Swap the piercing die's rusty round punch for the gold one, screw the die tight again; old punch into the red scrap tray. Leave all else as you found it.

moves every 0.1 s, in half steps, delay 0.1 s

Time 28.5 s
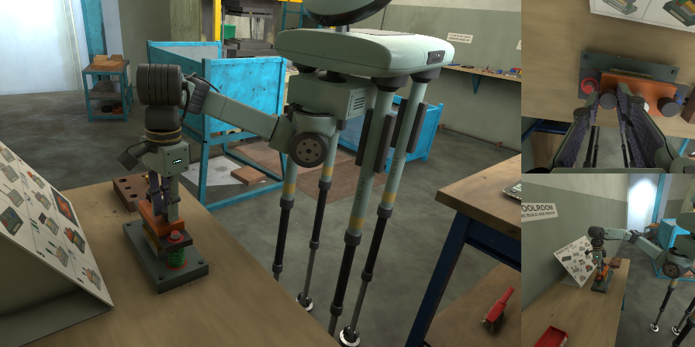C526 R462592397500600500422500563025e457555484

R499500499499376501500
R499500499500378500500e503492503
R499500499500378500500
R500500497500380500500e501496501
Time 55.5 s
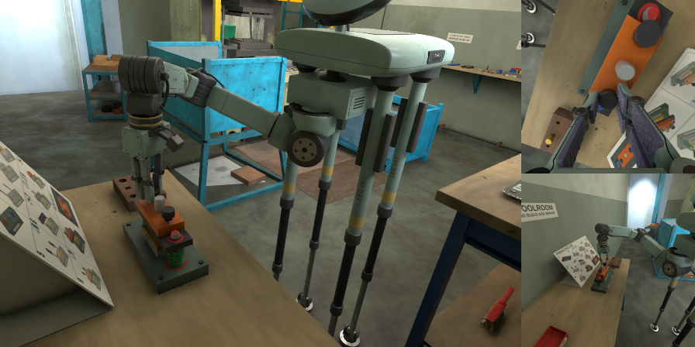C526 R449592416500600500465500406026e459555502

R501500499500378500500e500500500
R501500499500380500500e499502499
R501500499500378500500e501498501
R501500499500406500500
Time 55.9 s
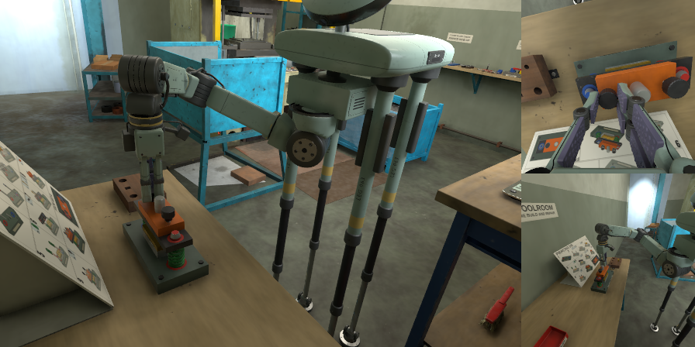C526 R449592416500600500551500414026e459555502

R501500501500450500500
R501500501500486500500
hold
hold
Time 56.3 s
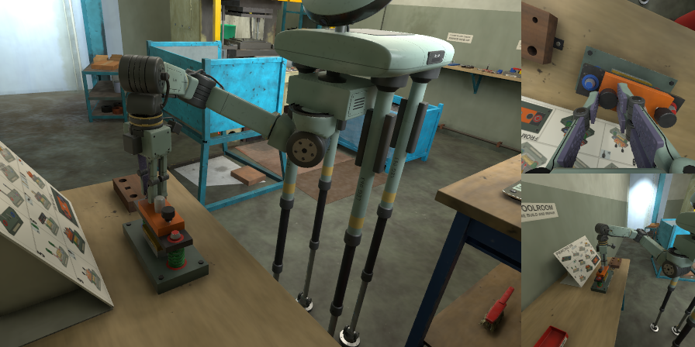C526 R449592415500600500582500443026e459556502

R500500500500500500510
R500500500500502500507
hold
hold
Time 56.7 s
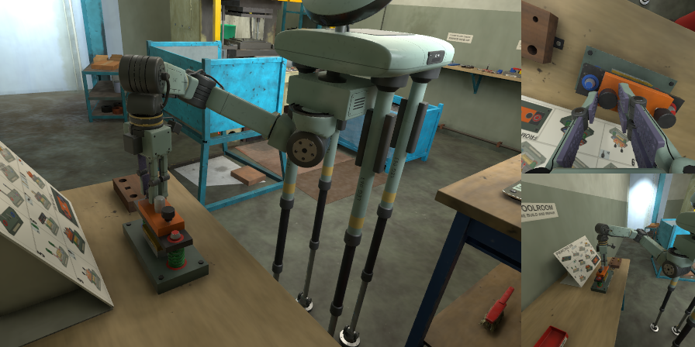C526 R449592415500600500582500443032e459556502

R500500500500526500500
R497500497500572500500e510472501
R493500499500608500500
R486500500499622499500
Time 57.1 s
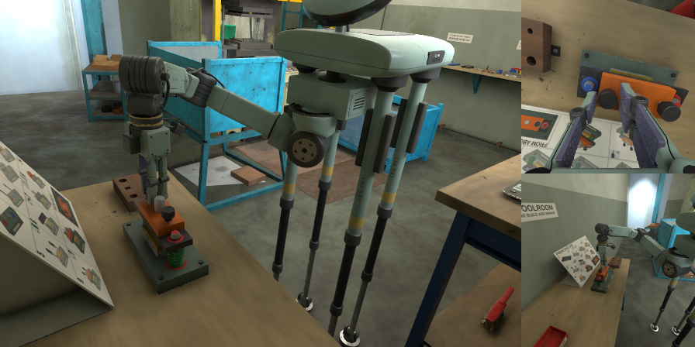C526 R449592415500600500567500426033e460554502

R490500501499624499500e521458507
R503500503500624500500e516472507
R514498503500624500500e507488504
R511500500500622500500e499504504
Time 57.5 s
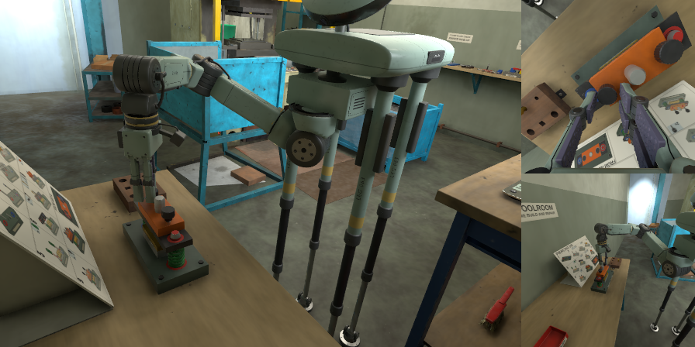C526 R447592416500600500485500401033e464546503

R506500500500622500500e497506500
R501500499500620500500e499502499
R500500500500622500500e497506500
R500500500500622500500e500500500
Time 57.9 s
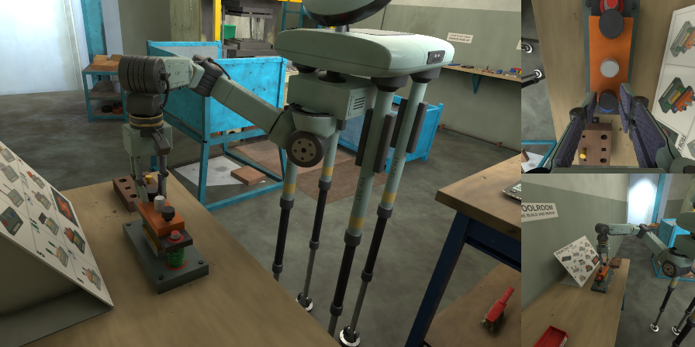C526 R449592416500600500414500449033e463546503

R500502500500622500500e497506500
R500500500500622500500e503494500
R500500500500622500500e500500500
R500500500500620500500e500500500
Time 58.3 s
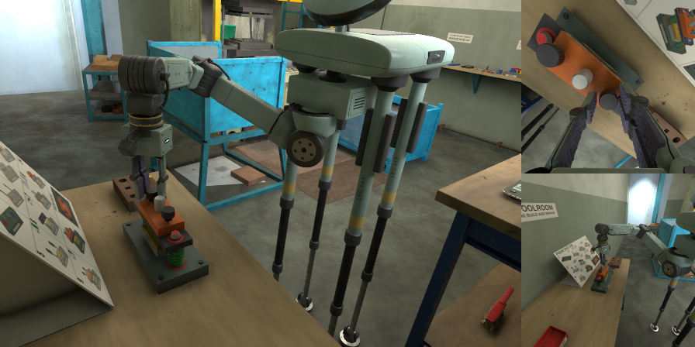C526 R449592416500600500406500534033e463546503

R500500500500622500500e499502499
R500500500500622500500e497504500
R500500500500622500500e501498501
R500500500500624500500e501498501
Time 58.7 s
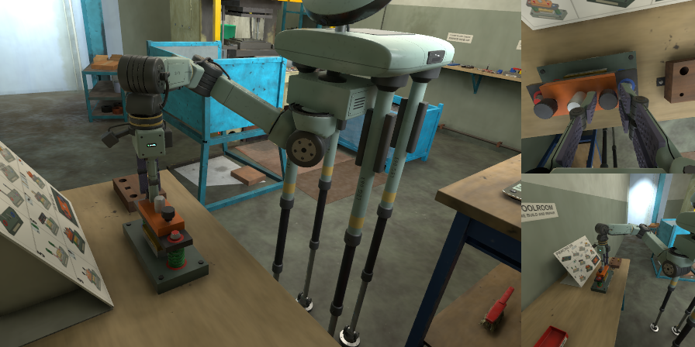C526 R449592416500600500466500594033e463547503

R500500500500622500500e503494500
R500500500500622500500e499502499
R500500500500620500500e503494500
R500500500500624500500e503496500
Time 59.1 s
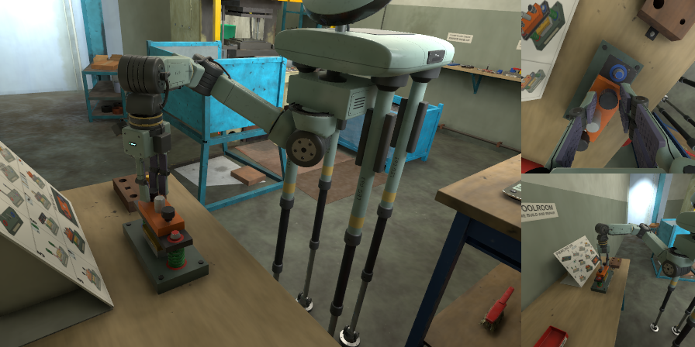C526 R449592416500600500551500586033e463546503

R500500500500598500486e501498499
R500500500500550500500
hold
hold
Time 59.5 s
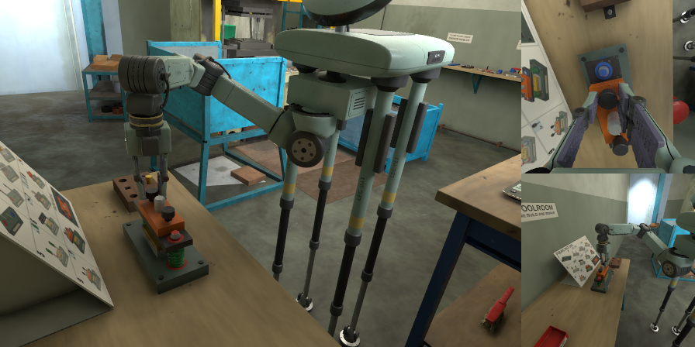C526 R449592415500600500593500536026e464546503

hold
hold
R500500500500472500504
R500500500500426500500
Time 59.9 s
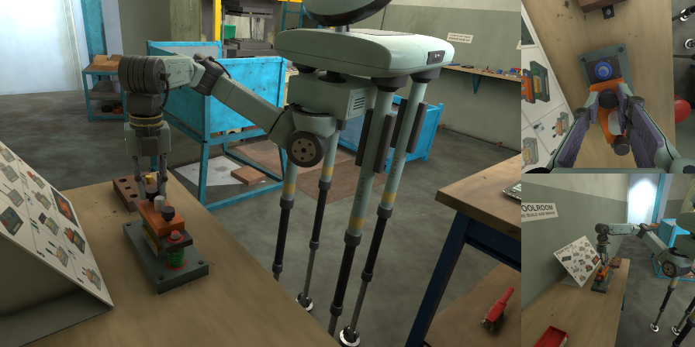C526 R449592415500600500593500536025e464546503

R500500500500390500500e479542493
R500500500500378500500
R500500500500378500500
R500500500500378500500e493516496
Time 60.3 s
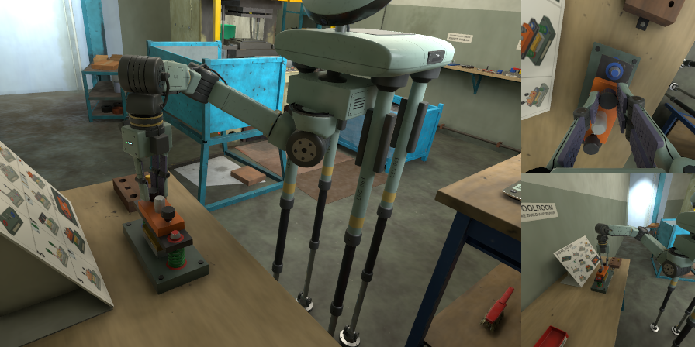C526 R449592415500600500551500586025e460553502

R500500500500378500500
R500500500500378500500e503494503
R499500499500378500500
R499500499500376500500e503492500
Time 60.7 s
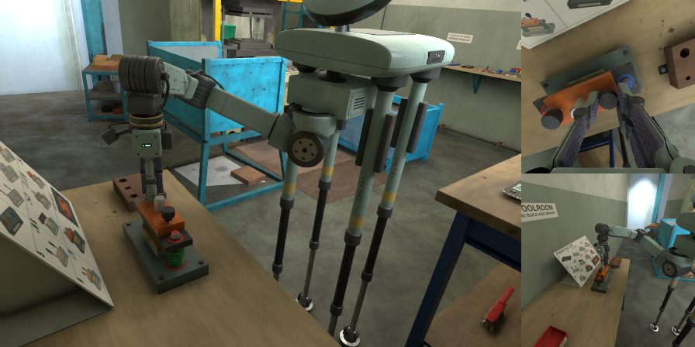C526 R449592416500600500466500594025e459555502

R499500499500376500500e500500500
R499500499499378501500e504492504
R499500499499380501500
R499500499500380500500e500500500
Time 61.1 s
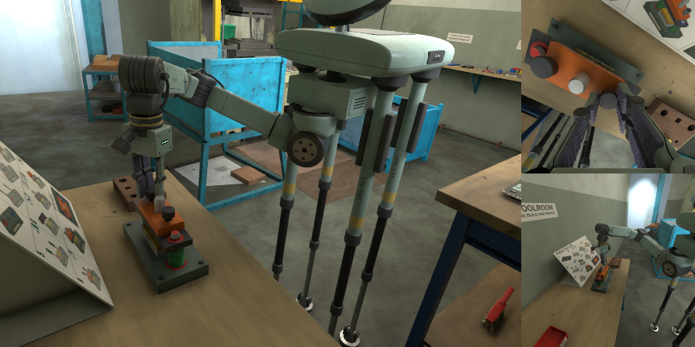C526 R449592416500600500405500532025e459555502

R500500497500378500500e500500500
R500500497500376500500e503492503
R500500497500378500500e500500500
R500500497499376499500e501496501
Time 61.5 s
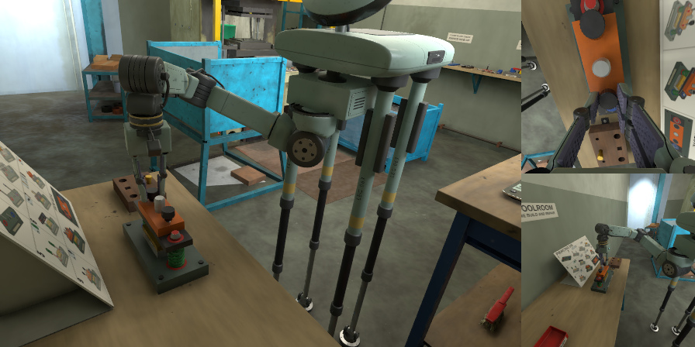C526 R449592416500600500414500448025e459555502

R500500497499376499500e500502500
R501500499500376500500e501496501
R501500499500378500500e500500500
R501500499500378500500e501496501
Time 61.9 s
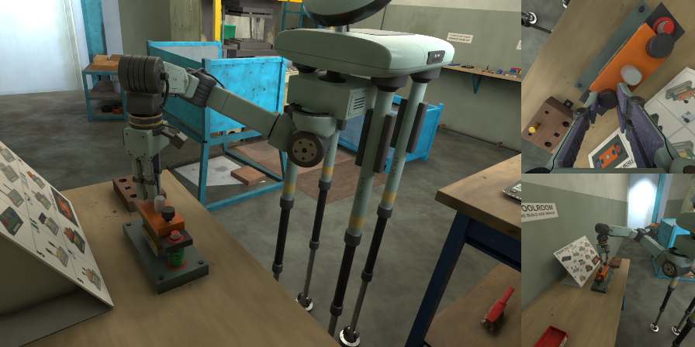C526 R449592416500600500487500401025e460555502

R501500499500378500500e499502499
R501500499500380500500
R501500499500404500500
R501500499500452500500
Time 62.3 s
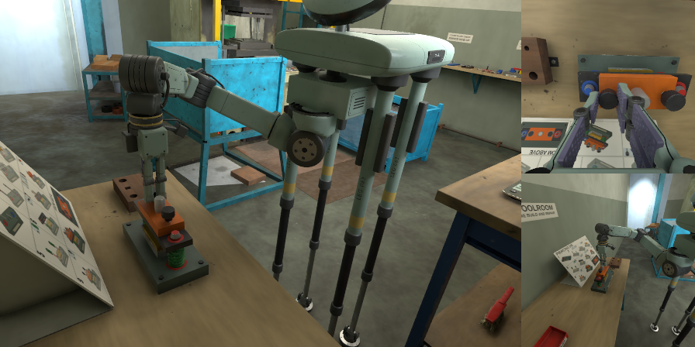C526 R449592416500600500568500427025e459556502

hold
hold
R501500501500500500510
R501500501500500500507
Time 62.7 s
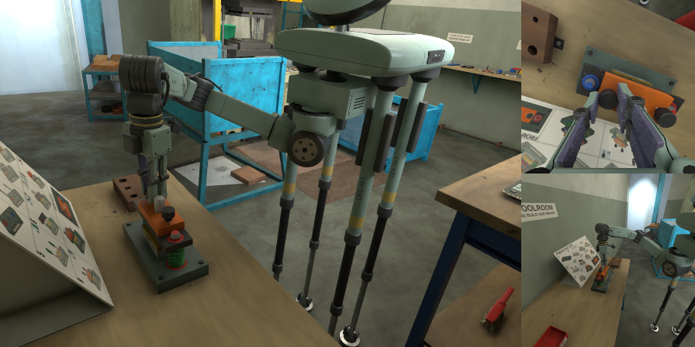C526 R449592415500600500582500443025e458558501

R500500500
hold
R499500499500510500500
R499500499500550500500
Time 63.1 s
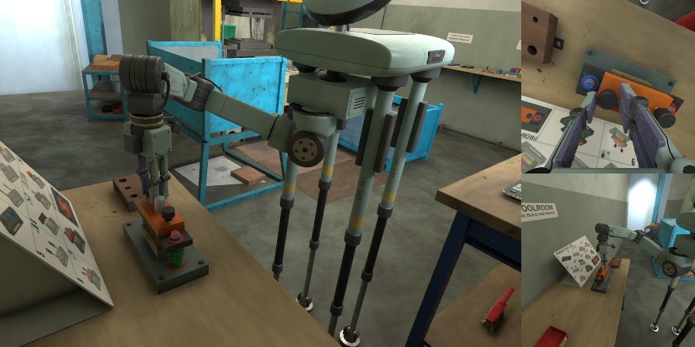C526 R449592415500600500582500443032e458558501

R496500499500594500500e514464506
R489498500500616500500
R487498501500620500500
R497500503499622499500
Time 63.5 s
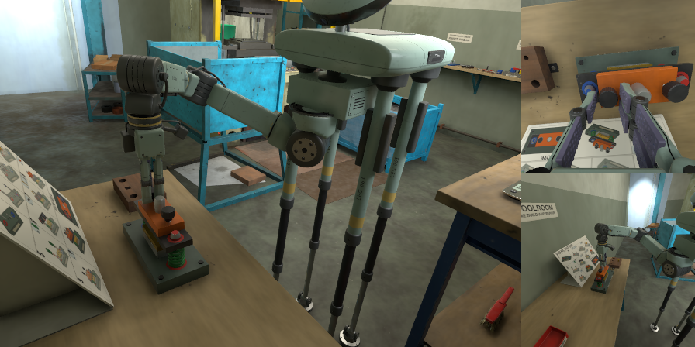C526 R448592415500600500539500408032e460553502

R510500501499622499500
R513500502500624500500e511480506
R508500500500622500500e500500500
R501500499500622500500e499502501
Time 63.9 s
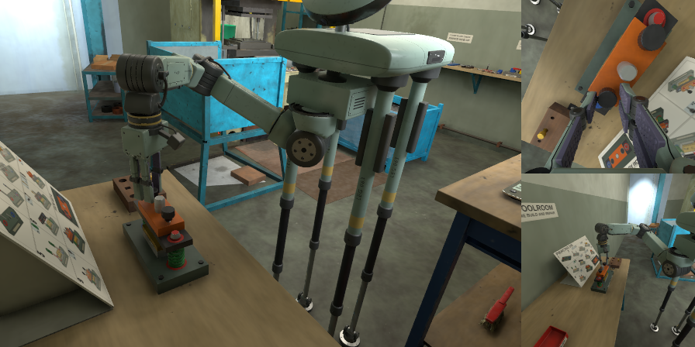C526 R449591416500600500454500411032e464546503

R500500500500624500500e497506500
R500500500500622500500e503496500
R500500500500622500500e500502500
R500498500500622500500e501496501
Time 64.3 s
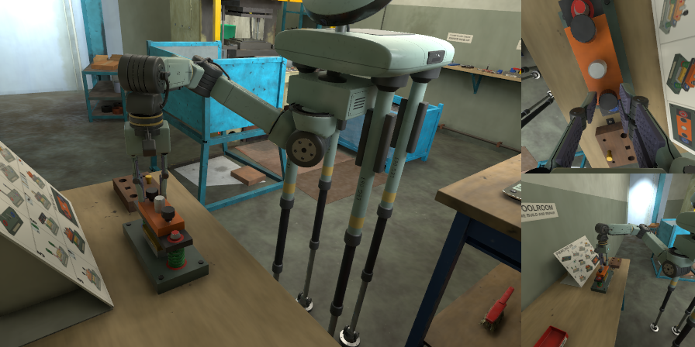C526 R449592416500600500402500480032e463546503

R500500500500622500500e497504500
R500500500500622500500e497504500
R500502500500622500500e500502500
R500500500500622500500e503496500
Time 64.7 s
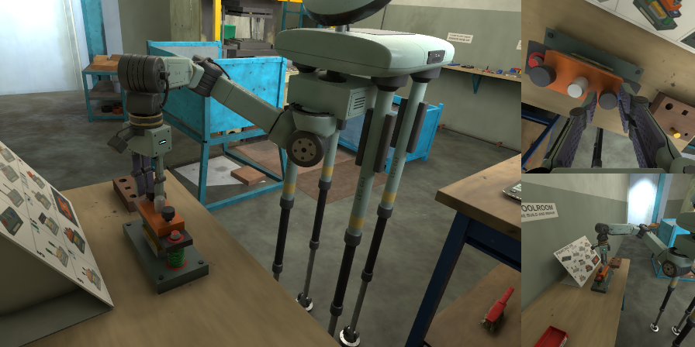C526 R449591416500600500422500563032e463547503

R500500500500622500500e503494500
R500500500500622500500e499502499
R500500500500622500500e500498500
R500500500500624500500e497504500
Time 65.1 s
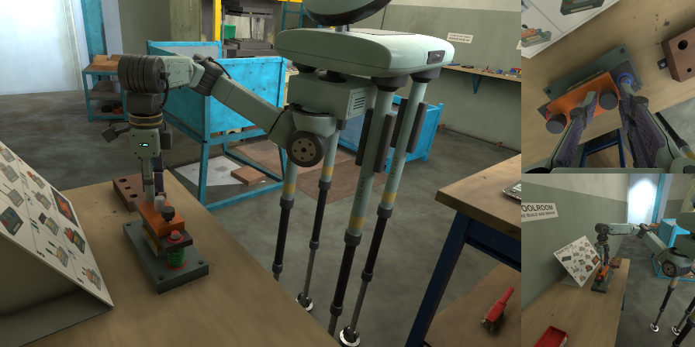C526 R449591416500600500498500600032e463546503

R500500500500624500500e499500499
R500502500500624500500e499504499
R500500500500614500487
R500500500500572500500
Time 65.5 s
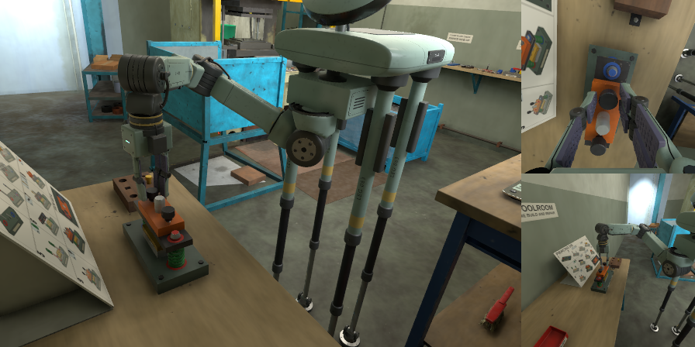C526 R449592416500600500577500564032e463546503

R500498500
hold
R500500500500500500500
hold
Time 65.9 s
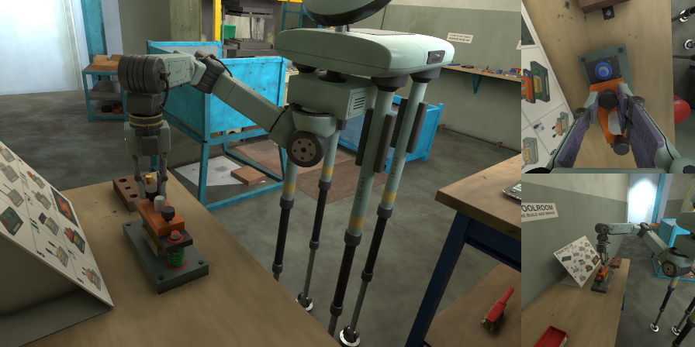C526 R449592416500600500593500536026e465544503

R500500500500492500493
R500500500500450500504e487526498
R500500500500406500500
R500500500500384500500
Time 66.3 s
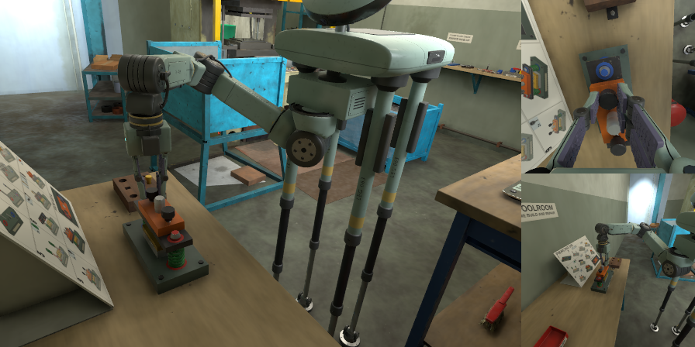C526 R449592416500600500587500549025e464546503

R500500500500380500500
R500500500500380500500
R500500500500378500500e493514496
R500500500500378500500e497506497
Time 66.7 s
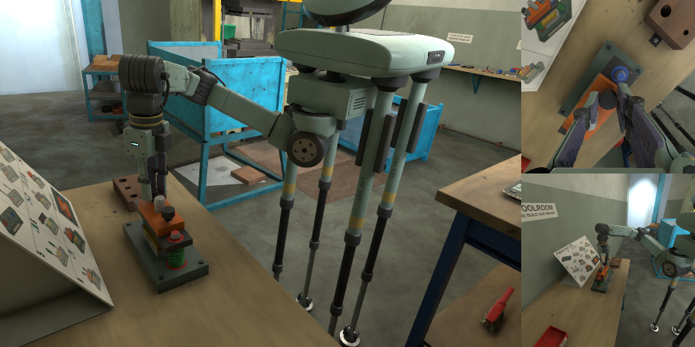C526 R449592416500600500520500598025e460554502

R500500500500376500500e501496501
R500500500500378500500
R500500500500378500500e500498500
R499500499500376500500e499502499
